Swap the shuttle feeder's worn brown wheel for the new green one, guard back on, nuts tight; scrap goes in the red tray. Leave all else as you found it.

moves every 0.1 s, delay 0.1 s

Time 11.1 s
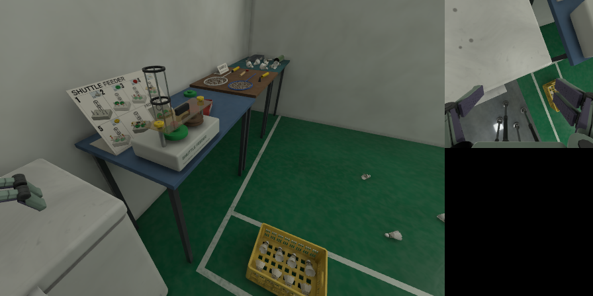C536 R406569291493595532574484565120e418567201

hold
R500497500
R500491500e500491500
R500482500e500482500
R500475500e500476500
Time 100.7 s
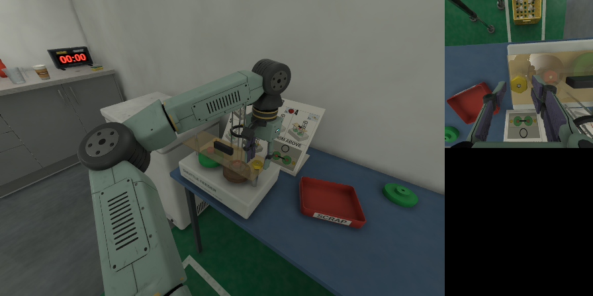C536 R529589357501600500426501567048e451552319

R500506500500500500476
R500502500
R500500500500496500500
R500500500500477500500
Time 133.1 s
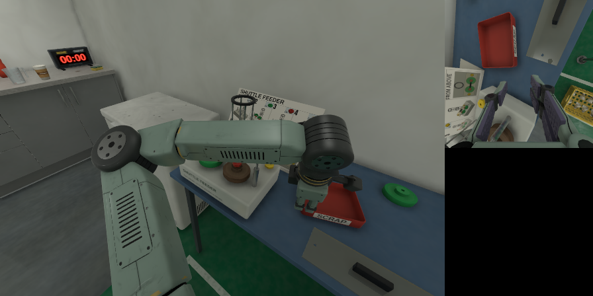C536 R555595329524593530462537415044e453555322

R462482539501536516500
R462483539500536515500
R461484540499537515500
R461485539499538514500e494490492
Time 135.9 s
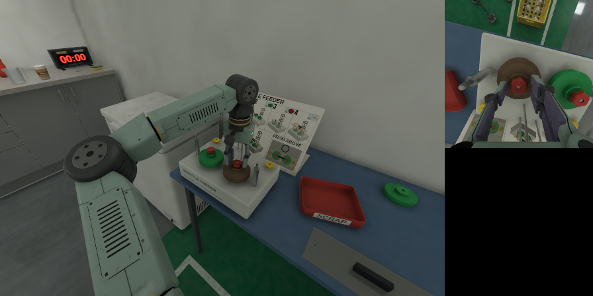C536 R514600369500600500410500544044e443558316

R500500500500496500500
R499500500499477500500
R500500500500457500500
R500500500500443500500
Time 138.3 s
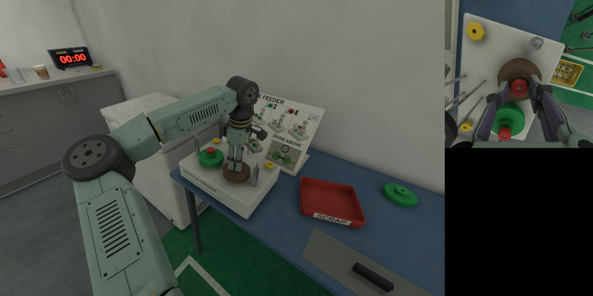C536 R514600369500600500451500413040e443557315

R500500500500562500500e500500500
R500500500500563501500e501497500
R500499500501562501500
R501500500500554500500
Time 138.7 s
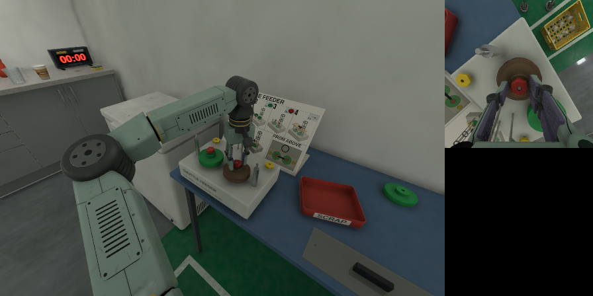C536 R514600369500600500401500484040e443557315

R500501500500540500480
R500500500500503500500
R500500500500467500500
R500500500500444500500
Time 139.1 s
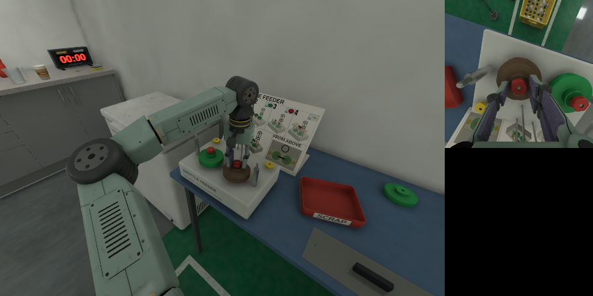C536 R514600369500600500406500533036e443559316

R500500500500439500500
R500500500500438500500
R501500500500437499500
R501500500500438499500
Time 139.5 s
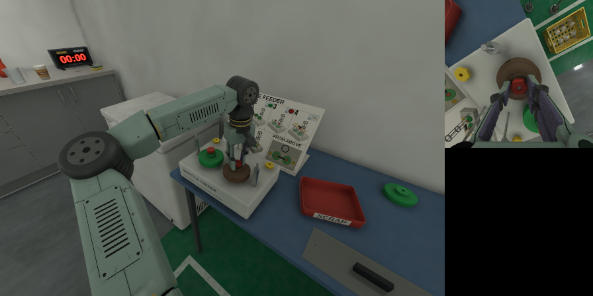C536 R514600369500600500412500453030e443554315

R501500500500438499500e502481493
R501500500500438499500e502487495
R502500500500438499500e501496499
R502500500500437499500e501498500
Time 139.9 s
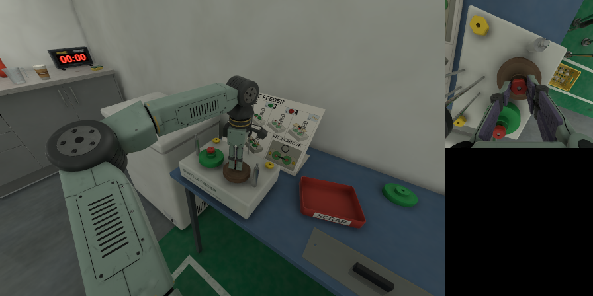C536 R514600369499600500481500402030e444547312

R502500501500438499500e500503502
R502500501500447499500
R502500501500457499500
R502500501500474499500
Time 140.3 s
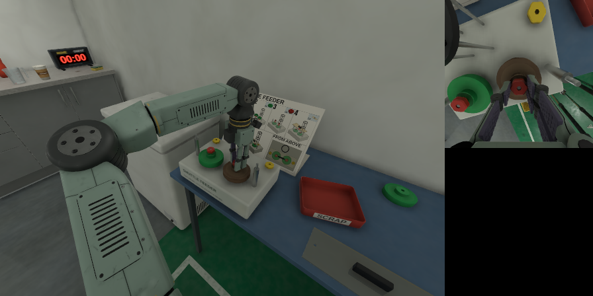C536 R514600369499600500560500420030e444547312

hold
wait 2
R500500500500500500500
hold
hold
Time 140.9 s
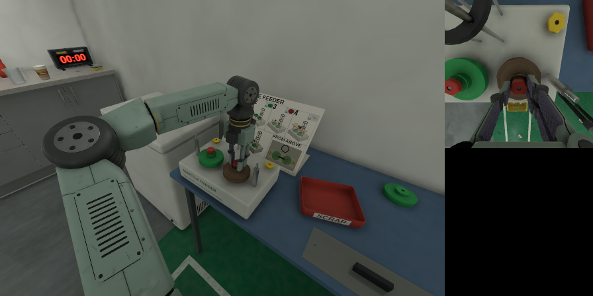C536 R514600368499600500577500437030e444545311

hold
R501499501501523499515
R502500501501546499510
R502499501501558499500
R501499500500562500500
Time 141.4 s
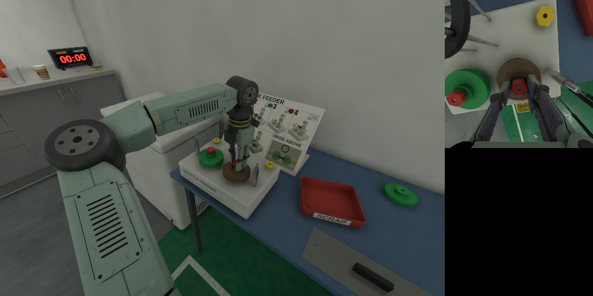C536 R514600369500600500555500417034e444548312

R500500500500562500500
R500501500500563500500
R500501500500562500500
R500500500500563500500e501510504
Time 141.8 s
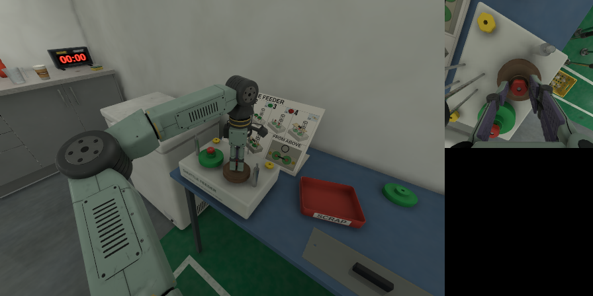C536 R514600369501600500471500404040e443555315

R500500500500563500500e501498500
R500500500501563501500
R500500500501563500500e501500501
R500501500500562500500e501498500
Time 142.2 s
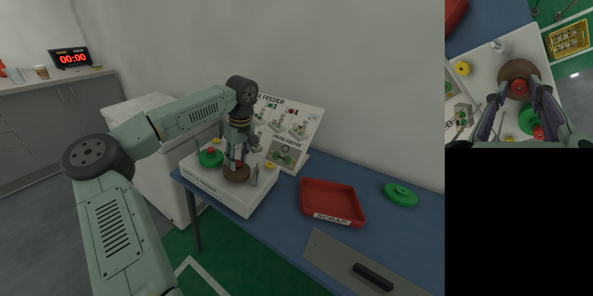C536 R514600369500600500408500462040e443557315

R500500500500554500500
R500499500500539500480
R500500500500503500500
R500500500500467500500
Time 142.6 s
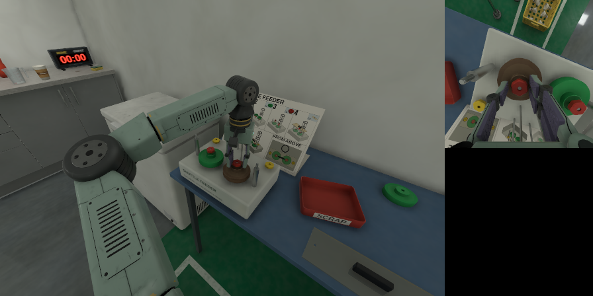C536 R514600369500600499407501536039e443558316

R500500500500445500500
R500500500500438500500
R501500500499437500500
R501500499499437500500
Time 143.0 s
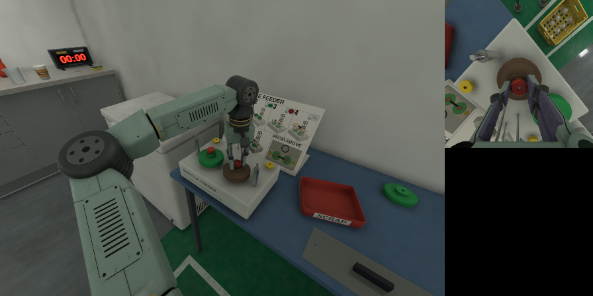C536 R514600369500600500403500474030e443554314

R501499499500437500500e502480493
R501499499500438500500e500491496
R501499500500437500500
R501499500500438499500e500501500
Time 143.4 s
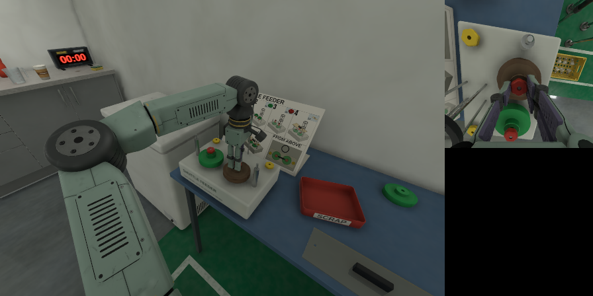C536 R514600369500600500459500409030e444548312

R502499500500436499500e500500500
R502499500500438499500e500499500
R502499500500445499500e500503502
R502499500500460499500
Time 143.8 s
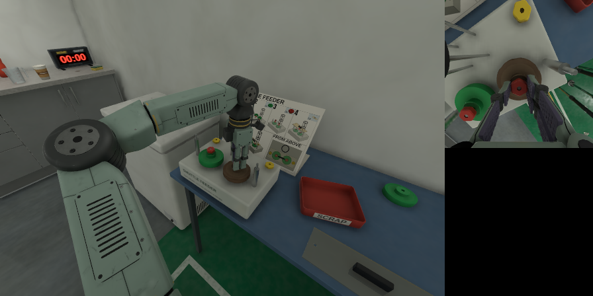C536 R514600369500600500545500411029e444547312

R502499501500496499500
R502499501500534499514
R502499501500555499510
R502499500500562499500
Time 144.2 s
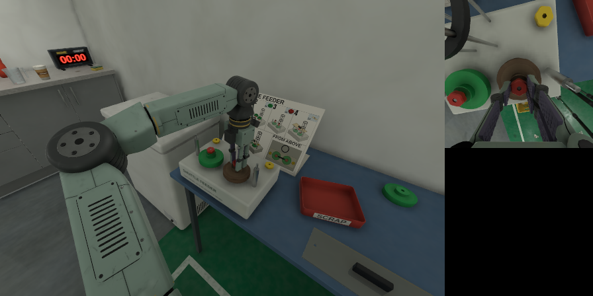C536 R514600369500600500555500417030e443549313

R500500500500563500500
R499501500500564500500
R500500500500563500500e501510504
R500500500501563500500e501501501
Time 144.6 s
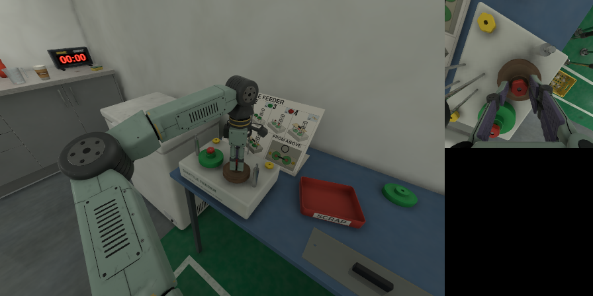C536 R514600369501600500471500404040e443556315

R500500500501563500500
R500500500500564500500e500500500
R500501500500564500500e501497500
R500500500500561501500
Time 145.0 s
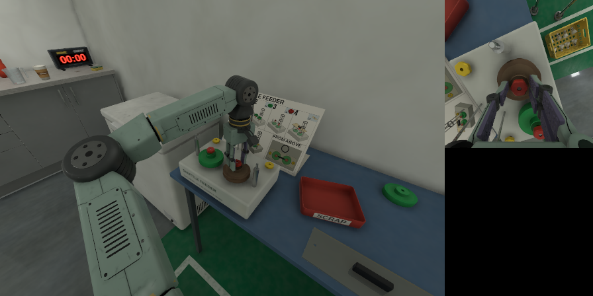C536 R514600369501600499407500463040e443557316

R500500500500554500500
R500500500500539500480
R500500500500504500500
R500500499500467500500
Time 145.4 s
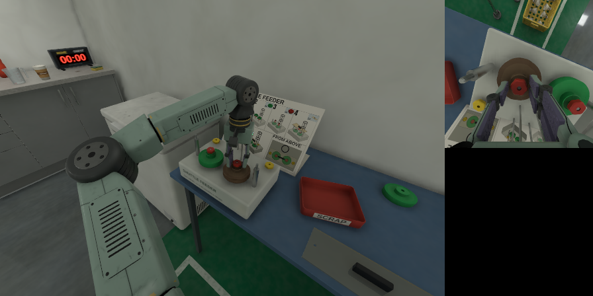C536 R514600369500600499407500535039e444559316

R500500500500445500500
R501500500500439500500
R501500500500438500500
R501500500500437500500
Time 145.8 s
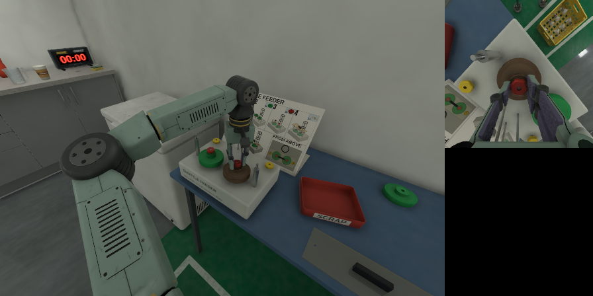C536 R514600369500600499403500475030e443555315

R501500500500437500500
R501500500500438499500
R501500500500438499500e501491496
R501500500500436499500e501495498
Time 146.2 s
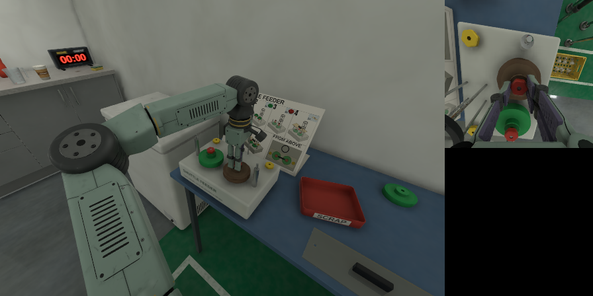C536 R514600369500600500458500409029e444549313

R501500500500437499500e500498499
R502500500500440499500e500501501
R502500500500446499500
R502500500500456499500e500500500
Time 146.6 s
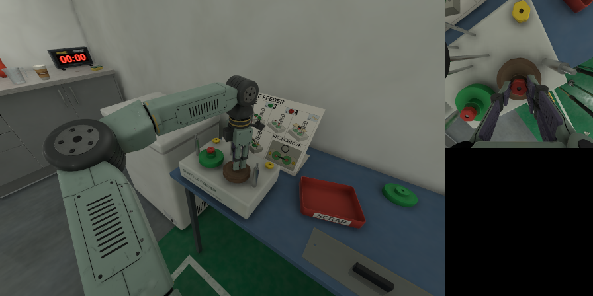C536 R514600369500600500544500410029e444547312

R502500501500475499500
hold
hold
hold
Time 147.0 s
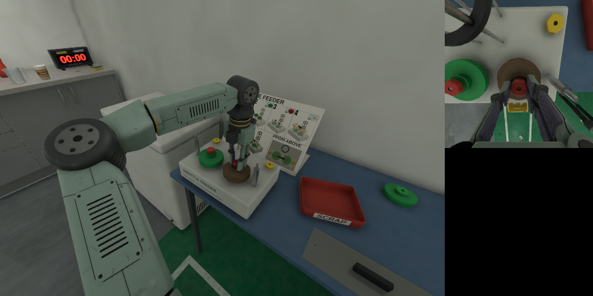C536 R514600369500600500577500436029e444547312

R500500500500500500500
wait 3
R501499500500523499515
R502499501500545499510
R502499500500558500500
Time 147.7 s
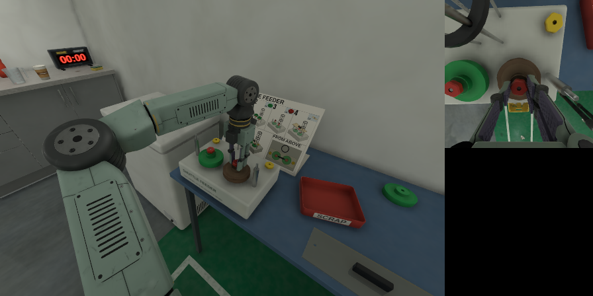C536 R514600369500600500570500428031e444548312

R501500500500562500500
R500500500500561500500
R499501500500562500500
R500501500500563500500
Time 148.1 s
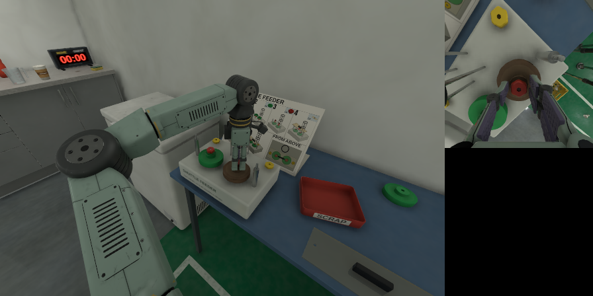C536 R514599369501600500492500400040e443554315

R500500500500564501500e501500501
R500500500501562501500
R500499500501562500500e501498500
R500501500500563500500e501496499
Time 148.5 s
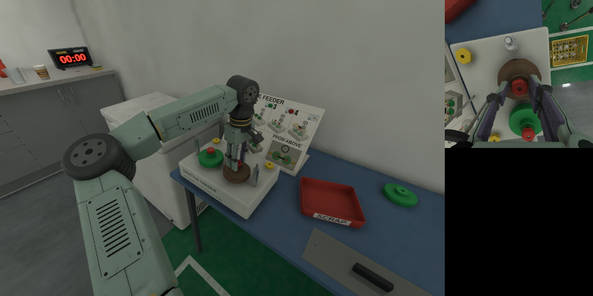C536 R514600369500600500418500443040e443557316

R499500501500561500500
R500500500500555500500
R500500500500540500481
R500500500500504501500
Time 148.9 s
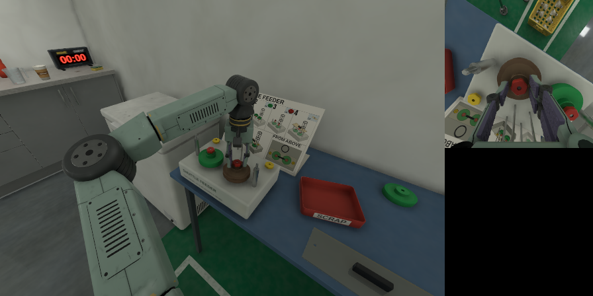C536 R514600369500600500403500523040e443558316

R500500500500467500500
R500500500500445500500
R501500500500438500500
R501500499500437500500
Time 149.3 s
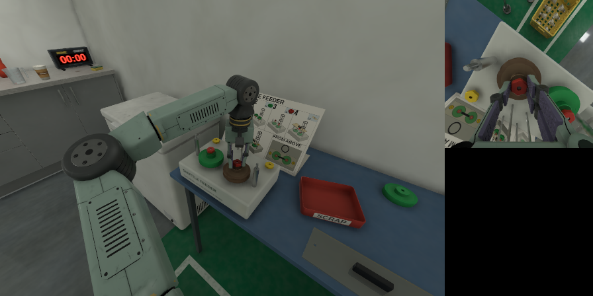C536 R514600369500600500400500496030e444556315

R501500499500437500500
R501500499500438500500
R501500500500437499500
R501500500500438499500e500493497
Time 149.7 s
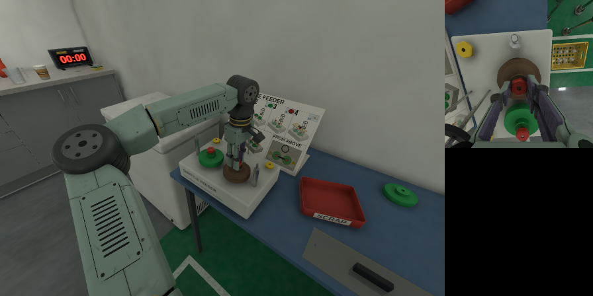C536 R514600369500600500441500420030e444550313

R502500500500438499500
R502500500500437499500e499501500
R502500500500439499500e499502500
R502500500500445499500
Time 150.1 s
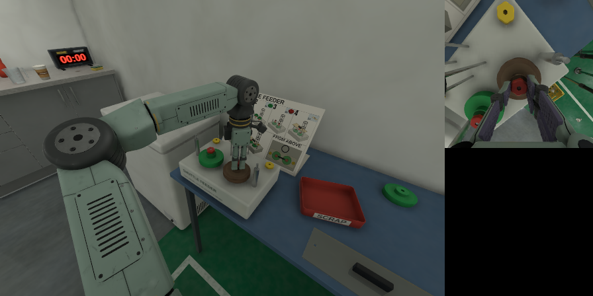C536 R514600369500600500524500403030e444547312

R502500500500460499500e499505501
R502500501500497499500
R502500501500533499515e497520507
R502500501500555499510
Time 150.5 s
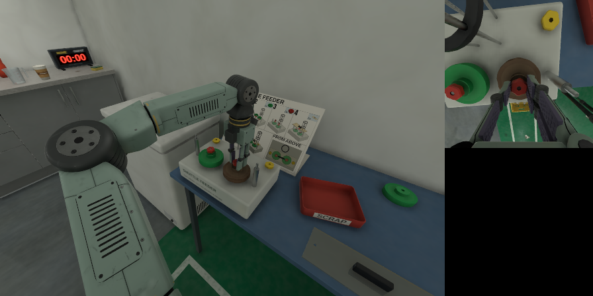C536 R514599369500600500568500427030e444548312

R502500500500562499500
R500500500500563500500
R500500500500563500500
R500500500500562500500e500500500
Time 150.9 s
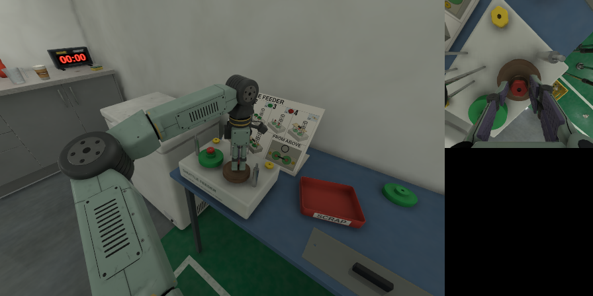C536 R514599369501600500492500400040e443556315

R500500500500564500500
R499499500501562500500e500498499
R500501500500563500500e500498499
R500500500500562501500
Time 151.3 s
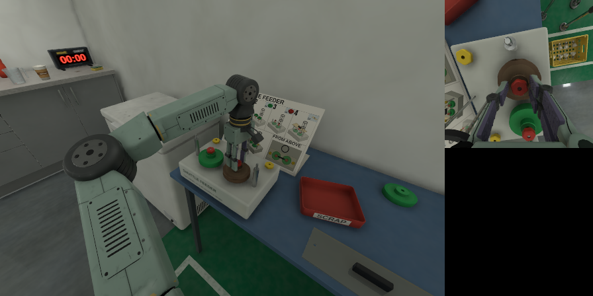C536 R514599369500600499417500444040e444557316

R501500500500561500500e501500501
R500500500500554500500e499496498
R499500500500540500480
R500500499500504500500
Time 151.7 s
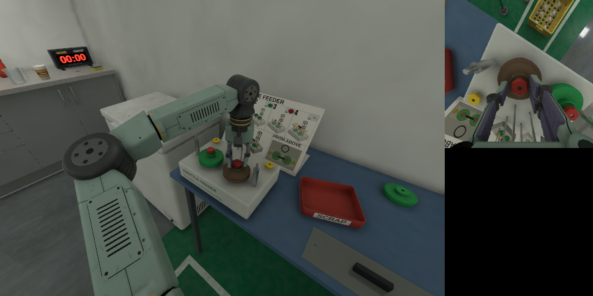C536 R514599369500600499403500523040e444556315

R500500500500467500500
R500500500500445500500
R501499500500439500500
R501499500500437500500e502481493
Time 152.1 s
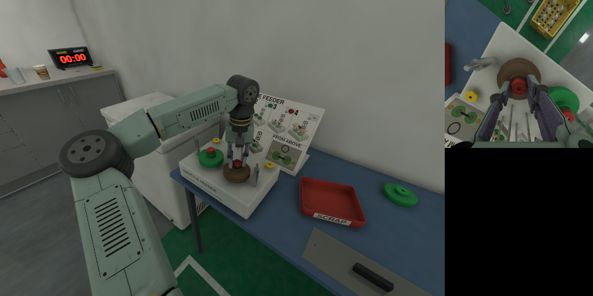C536 R514600369500600499400500496031e444553315

R501499500500437500500
R501499500500438500500e501490496
R501499500500437500500e499497498
R501499500500437499500e499504501
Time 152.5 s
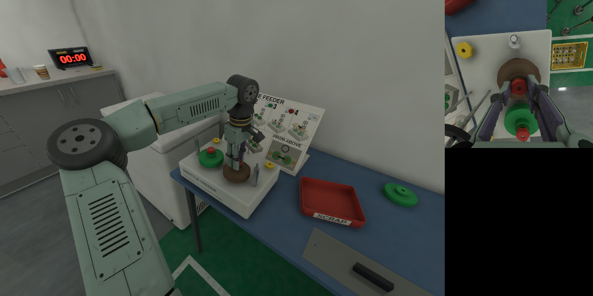C536 R514599369500600499440499420030e444547312

R501499500500437499500e499501500
R502499500500437500500e500500500
R502499500500439500500e499501500
R502499500500447499500
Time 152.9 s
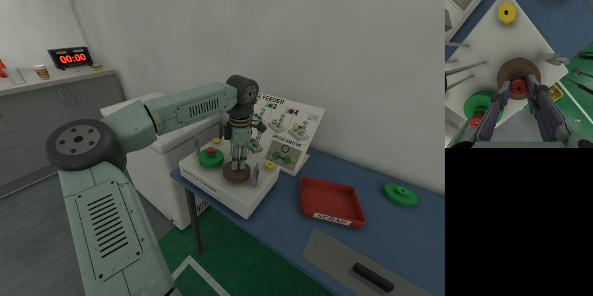C536 R514599369500600500525500403030e444547312

R502499500500457499500e500498499
R502499501500474499500
hold
Re499503501
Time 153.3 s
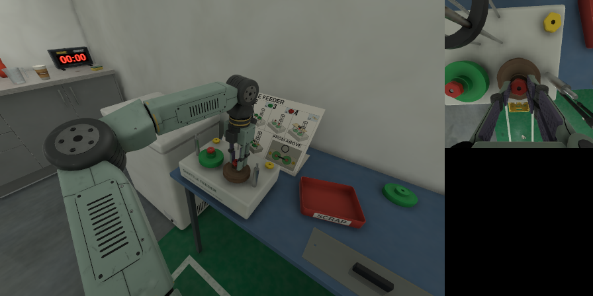C536 R514599369500600500576500435030e444547312

hold
hold
R500500500500500500500
hold
hold
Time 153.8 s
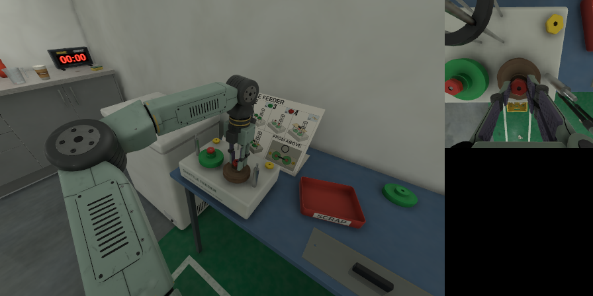C536 R514600369500600500577500436030e444547312

hold
R501499500501523500514
R502499501501546500510
R501499501500558499500
R500500500500560500500
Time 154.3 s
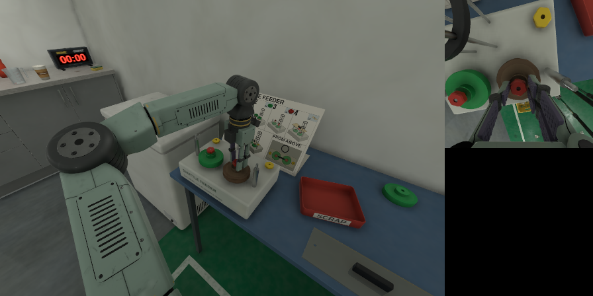C536 R514599369500600501554500416038e444550313

R500500500500563500500
R500500500500562500500
R500500500500563500500e501509504
R500501500500563500500e501498500
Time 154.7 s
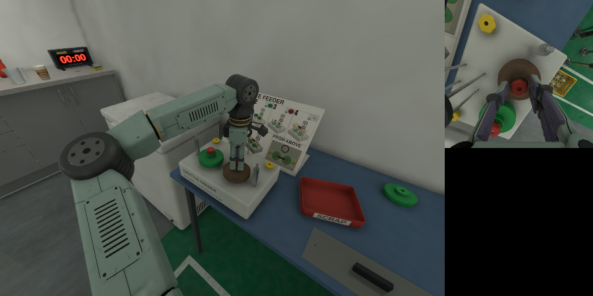C536 R514599369501600500471500404040e443556315

R500500500501563501500
R500500500501562500500e500500500
R500500500500563500500e501498500
R500500500500560500500
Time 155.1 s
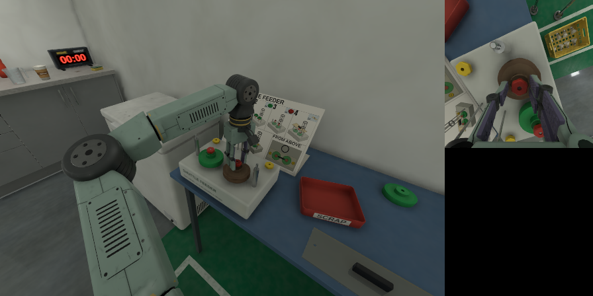C536 R514599369501600500407500463040e443557316

R500500500500554500500
R500501500500541500480
R500500500500504500500
R500500499500467500500
